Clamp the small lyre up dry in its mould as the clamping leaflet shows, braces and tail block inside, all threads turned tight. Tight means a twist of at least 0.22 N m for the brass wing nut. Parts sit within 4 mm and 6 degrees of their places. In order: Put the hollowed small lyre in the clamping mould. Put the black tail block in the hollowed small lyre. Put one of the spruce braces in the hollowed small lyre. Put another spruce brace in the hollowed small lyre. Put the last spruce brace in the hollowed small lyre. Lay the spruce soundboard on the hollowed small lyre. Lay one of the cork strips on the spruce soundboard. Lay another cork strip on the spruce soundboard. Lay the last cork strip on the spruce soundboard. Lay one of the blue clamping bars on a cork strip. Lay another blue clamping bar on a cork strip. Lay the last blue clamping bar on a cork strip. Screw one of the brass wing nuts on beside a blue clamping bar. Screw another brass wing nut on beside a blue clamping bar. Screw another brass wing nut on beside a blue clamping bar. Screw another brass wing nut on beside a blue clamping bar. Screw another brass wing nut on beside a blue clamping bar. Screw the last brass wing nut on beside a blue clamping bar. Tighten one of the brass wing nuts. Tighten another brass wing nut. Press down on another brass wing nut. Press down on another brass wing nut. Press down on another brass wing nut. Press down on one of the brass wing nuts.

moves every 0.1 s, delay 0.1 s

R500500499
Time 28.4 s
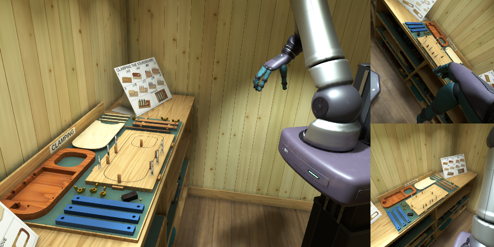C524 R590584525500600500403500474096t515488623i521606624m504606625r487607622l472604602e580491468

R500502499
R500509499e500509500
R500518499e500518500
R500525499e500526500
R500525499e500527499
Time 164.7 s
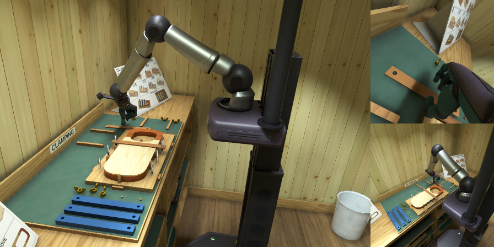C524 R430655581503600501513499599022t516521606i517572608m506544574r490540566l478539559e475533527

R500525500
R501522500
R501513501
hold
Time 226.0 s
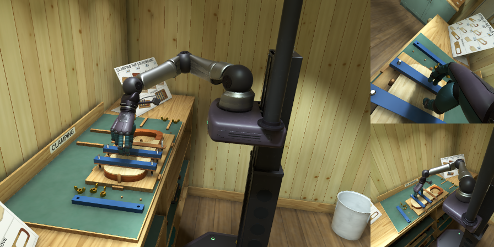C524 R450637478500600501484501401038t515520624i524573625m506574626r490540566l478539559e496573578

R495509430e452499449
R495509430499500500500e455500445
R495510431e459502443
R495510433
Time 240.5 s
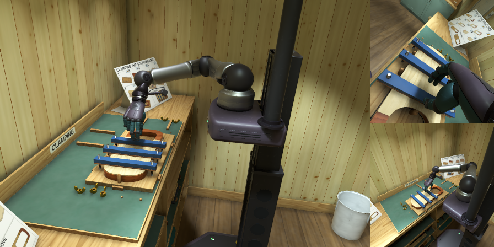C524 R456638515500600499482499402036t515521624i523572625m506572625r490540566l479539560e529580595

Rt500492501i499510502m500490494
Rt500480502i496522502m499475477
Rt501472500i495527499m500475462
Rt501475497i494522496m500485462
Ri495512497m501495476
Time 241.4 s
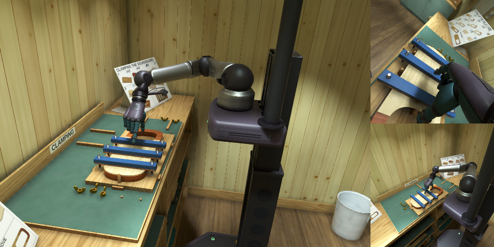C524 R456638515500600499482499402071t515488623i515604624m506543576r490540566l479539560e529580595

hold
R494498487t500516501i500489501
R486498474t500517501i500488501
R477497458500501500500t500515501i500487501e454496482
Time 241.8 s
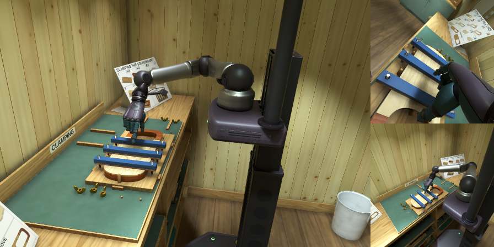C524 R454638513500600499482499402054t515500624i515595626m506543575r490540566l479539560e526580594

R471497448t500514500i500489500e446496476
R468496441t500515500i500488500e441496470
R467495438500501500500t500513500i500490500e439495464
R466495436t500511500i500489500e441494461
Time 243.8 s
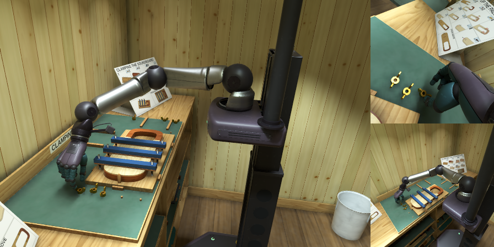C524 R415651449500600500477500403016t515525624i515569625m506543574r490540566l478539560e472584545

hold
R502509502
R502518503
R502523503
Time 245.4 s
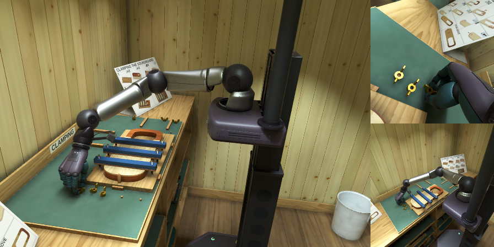C524 R415659449500600500477500403004t515533624i516561625m506543574r490540565l478539559e472588545

Rt504531486i506470485m500500497l501500497
Rt504528488i505471487m500500497r500500497
Rt505524490i503476489m500500497r500500497l501500498
Ri504477490m500500497r500500497l501500498
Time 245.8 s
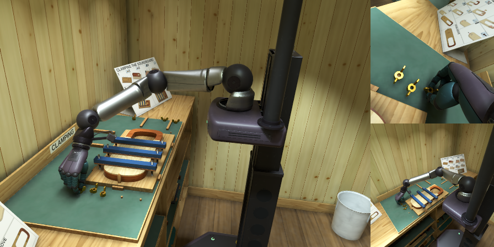C524 R415659449500600500477500403002t512534623i517559624m506543570r490540562l479539556e472588545

Rt507522492i503481492m500500497r500500497l500500498
Rt507518493i500483493m500500497l500500498
Rt508516494i501485494m500500497r500501497l500500498
Rt507515495i501486495m500500497l500501498
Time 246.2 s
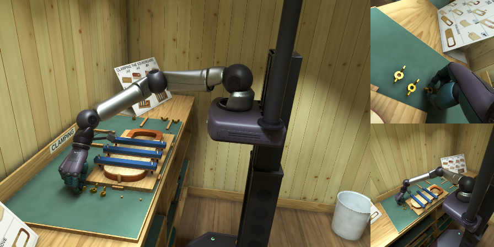C524 R415659449500600500477500403003t514534624i516560624m506544566r490540559l479540553e472588545

Rt505515495i502487496
R501499501t503516494i502486495m500501498r499501499l500501499
R501499502t502516495l500501499
Rt501517495i503483494m500501499r500501499
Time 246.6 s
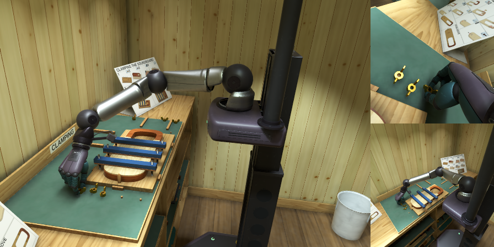C524 R415659449500600500477500403004t517534623i516561625m506544563r490541557l478541552e472588545

Rt501520493i503480492r500502499l500501499
Rt502520493
Rt503519493i503481493
Rt503518494i503482494
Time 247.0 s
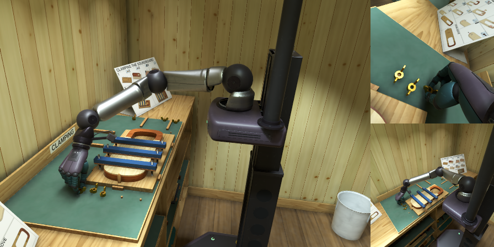C524 R415659449500600500477500403003t516534624i516560625m506545563r490543556l478542551e472588545

hold
R501497501t503516494i503484494
R501495501t502513496i502487495
R501490501t502510497i502489497
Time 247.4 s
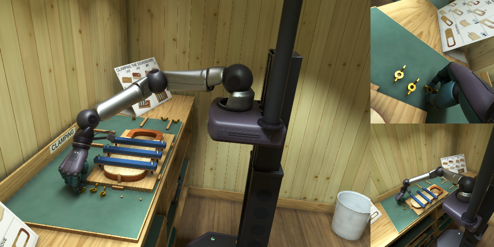C524 R415658449500600500477500403004t516534624i516560625m507545563r490543556l478542551e472588545

R501483501t501510497i501491497
R502472502500504500500e500485506
R502460505500510500500t501509498e501474511
R505452515500519500500t501508498i501491497e505460521
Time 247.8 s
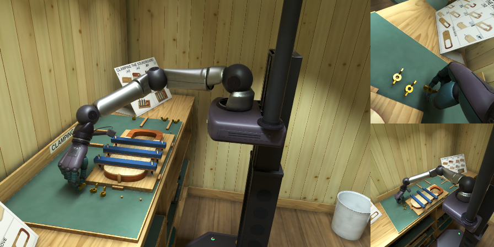C524 R415651450500600500474500403004t516533624i515561625m507545563r490543556l478542551e472584547

R509451529500528500500t502510497i502490497e513446533
R514458544500534500500e522439542
R518469555500537500500e529439544
R519480558500536499500t501511497e532447541
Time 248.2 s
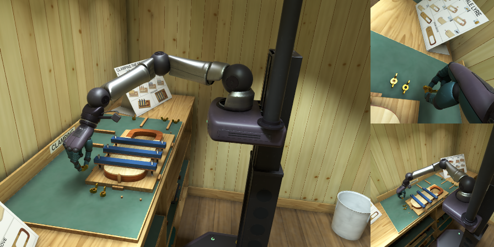C524 R419638461500600501444500417004t516533624i516561625m507545563r490543556l478542551e478566558

R518487555499533499500i501489497e531460535
R515494547499528499500
R512499537500522500500
R508502526500515500500t502509497i501491497
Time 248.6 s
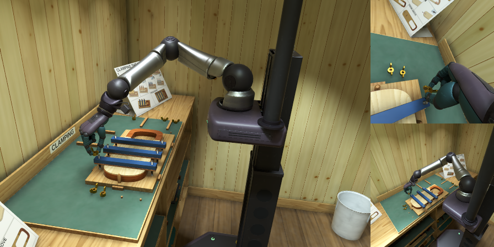C524 R424635476500600500421500439004t515533624i516561625m507545563r490543556l478542551e487555568

Rt502506498i501493498
Rt502505499i501495499m500500501r500500501l501500501
Rt501505499m500500502l501499502
R501499501t501507498i501493498
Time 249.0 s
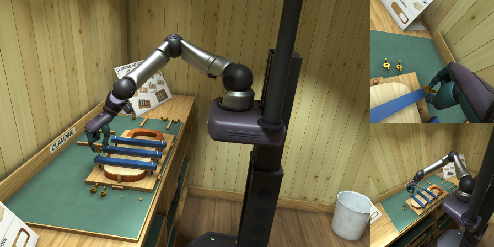C524 R425635480500600500417500445005t516533624i516561626m507545563r490543557l479542552e489554569

Rt500506498i500494498r500500501
Rt500504499i500496499m500500501r500499501
R501501501t500503499m500499502r500499502l500500501
R501505501498500501500t501507498i501493498
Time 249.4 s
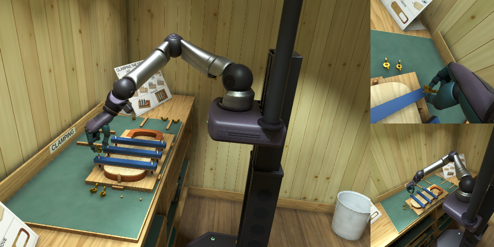C524 R425635480500600500417500445005t516533624i515562626m507544565r490542558l479541553e489554569

R500507501498500502500r499500500
R500507501498500502500i501492498m500501499l500500499
R500505501t501509498i501491497r500501498
R499504501t501510498i502490497m500501498l500501498
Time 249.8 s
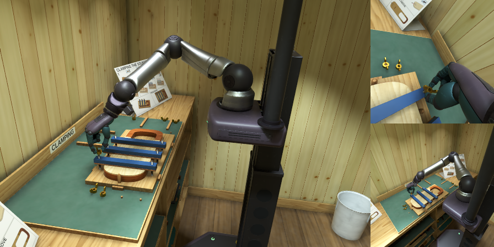C524 R425638480499600498417498445005t516533624i515561626m507544565r490542558l478541553e490556570

R500503500t501509498r500501498
R500504500i501492498m500500498
R501503500t501506498i501494498m500500499
Rt501505499i500496499m500500501r500500501l501499501
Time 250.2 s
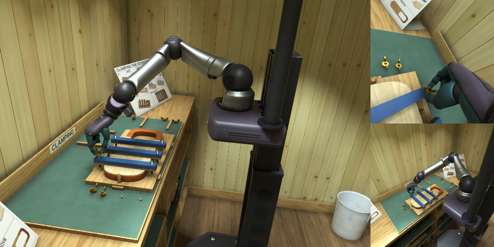C524 R424639480499600498417498445005t516533624i516561626m507545563r490543556l478542551e489557570

Rt500504499m500499503r500499502l501499502
Rt500503499i500497499m500499504r500499503l501499503
Rm500499504r500499503l501499503
Rt500502499i500497499m500500504r500499503
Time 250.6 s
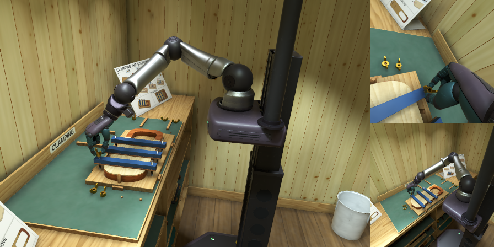C524 R424639480498600498417498445005t515532624i515562625m507543567r490542560l479540554e489557570

Rt501504499i501496499r500499503l500499502
R501501500t501509498i501491498m500500501r500500501
R501503500t501513496i502487496m500500498r500501498l500501498
R501505500499500500500t501513496i502487496m500500497l501501498
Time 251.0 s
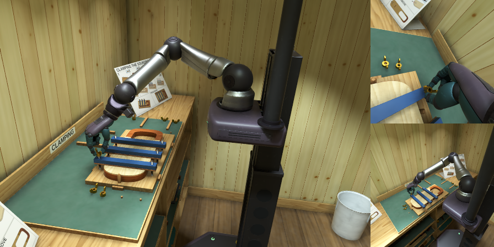C524 R424640480498600498417498445004t516533624i515561626m507543569r490541561l478540556e489557570

R501505500t501510497i502490497m500500497r500500497l501501498
Rt501505499i501495499m500500499r500500499
R502502501t500499500i499500500m500500502r500500502l500499501
R503501502t500498500i499502500r500500502
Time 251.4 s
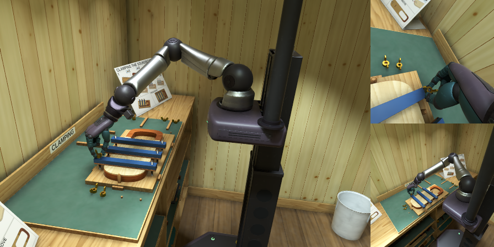C524 R424641480498600497417497445005t515533624i516561626m507544567r490542559l479540554e489558570

R504501503t500496500i499504500
R504497508501500500500t500490500i500510499m500500502r500500502l500500502
R502492518502500499500t500485500i500517499m500500502e509491507
R505491525503500499500m499499503r500500502l500500503e514488511
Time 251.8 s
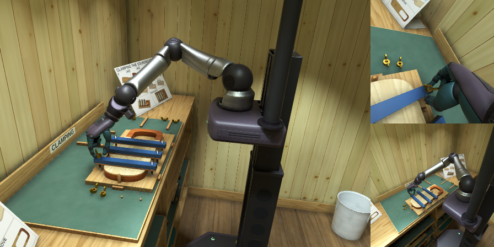C524 R425641482499600498417498445019t515523624i515572625m507543570r490541562l478540556e491557572

R512493527i500506500m499500504r500500502l501499502e519489516
R521496520i500499500r500500502l501499502e519492516
R529498510e516495513
R530499496i500495500r500499501l500500501e507499506
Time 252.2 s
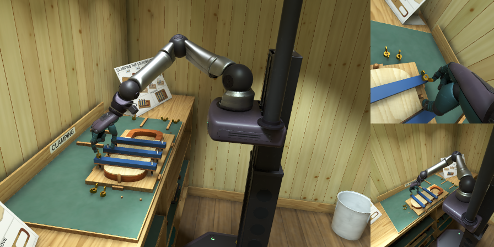C524 R430639489499600500416499445031t515516624i515581625m506543574r490541564l479539559e496555576

R526499484i500494500r500499501e497501497
R515500474i501494500r500499501e487506490
R502500469i501494500
R489500472r500500501
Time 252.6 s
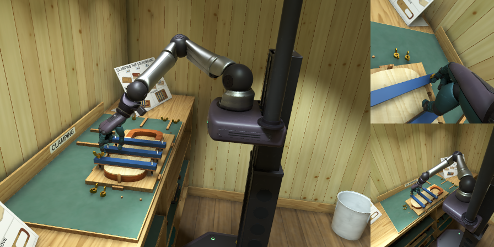C524 R435639483499600500416499445028t515516624i514575625m506543574r490540565l479539559e494555575

R478500480i501499500m500500501
R473500493i501502500
R473500508i501505501
R480500520i500506501e505500505
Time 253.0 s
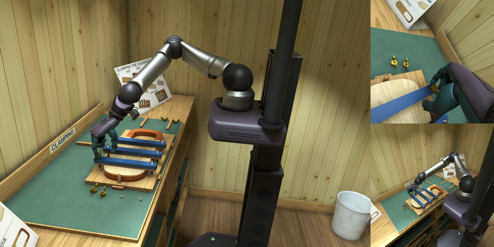C524 R428639479500600500417500445026t515516624i516572625m506543574r490540566l479539559e489556570

R491500529500500500500i499507501e513498513
R504500530e519498519
R517499526i499503500e521497520
R527499515i499500499
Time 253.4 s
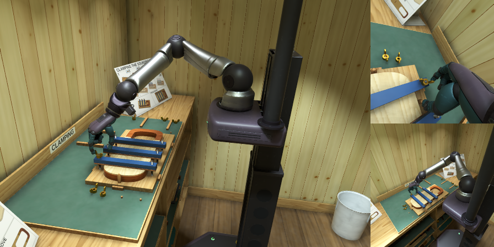C524 R427639488500600500417500445031t515516624i516581626m506543574r490540566l479539559e494555575

R531499501i499497499
R527500487
R519500475i500493500
R506500470i501493500
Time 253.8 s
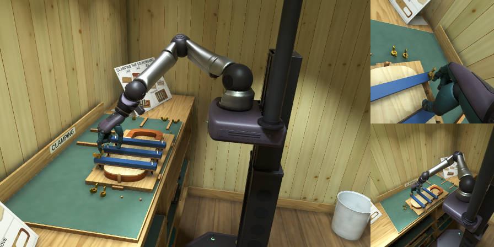C524 R435639487500600500416500445031t515516624i513581625m506543574r490540566l479539559e496555576

R494500470i502494500
R482500477
R473500489e485505485
R472500503i500503501
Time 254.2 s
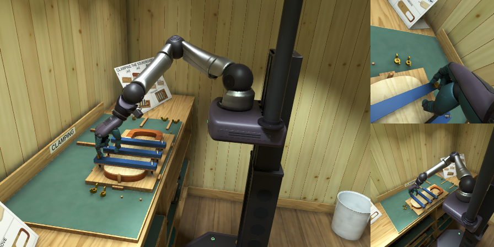C524 R431639479500600500417500445026t515516624i516572625m506543574r490540566l479539559e490556571

R476500517i500504501
R487499527i499505501
R500499531i499505500
R514499528
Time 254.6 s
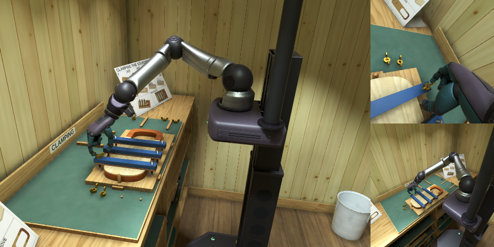C524 R425640485500600500417500445029t515516624i516578626m506543574r490540566l479539559e492556572

R526500518e520498519
R530500505i499498500e514501514
R530500491i499496500
R522500479i500494500
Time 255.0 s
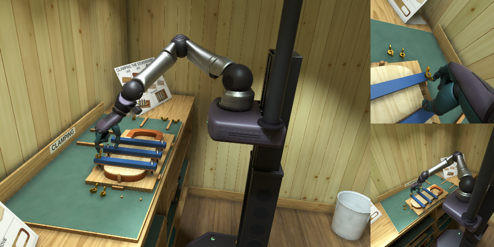C524 R433640489500600500416500445032t515516624i514582626m506543574r490540566l479539559e497555577

R511500471
R497500470i502494499
R484500476
R476500488i501499500
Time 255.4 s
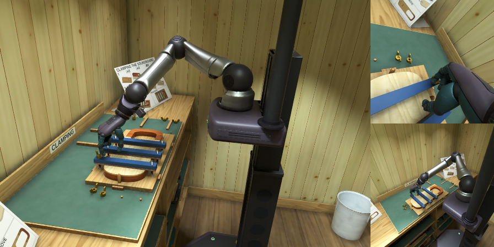C524 R434640481500600500416500445027t515516624i515573624m506543574r490540566l479539559e492557573

R474500501i501502501e492502492
R479500509i500504501
Ri500506501
R494499506i499506501
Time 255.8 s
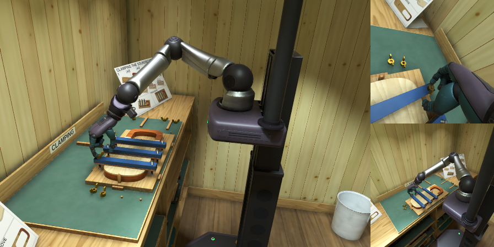C524 R427640481500600500417500445027t515516624i516574625m506543574r490540566l479539559e490557571

Ri499506500
hold
Ri498503500
Ri498501500
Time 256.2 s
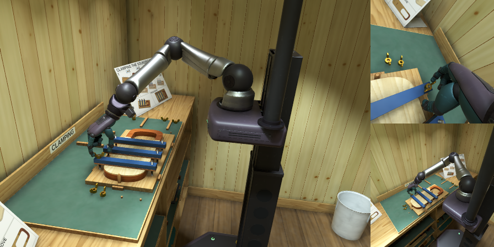C524 R426640482500600500417500445030t515516624i516579625m506543574r490540566l479539559e490557571

R500499504
R500500509i499499500
R499500512
R500499512i499498500
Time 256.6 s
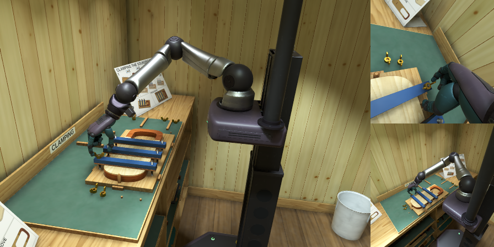C524 R426640484500600500417500445030t515516624i515580626m506543574r490540566l479539559e491557572

R501499507
R501498499i500497499
R501497492
R501494489i500496499
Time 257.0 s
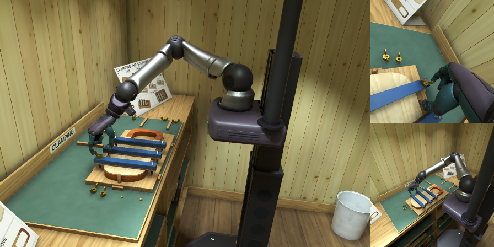C524 R426640485500600500417500445029t515516624i515578625m506543574r490540566l479539559e492556572

R503490485500502500500t500505500i500501500
R506487481500504500500e492496490
R510492471500509500500e484502482
R514503458500514500500t500504500e474512472
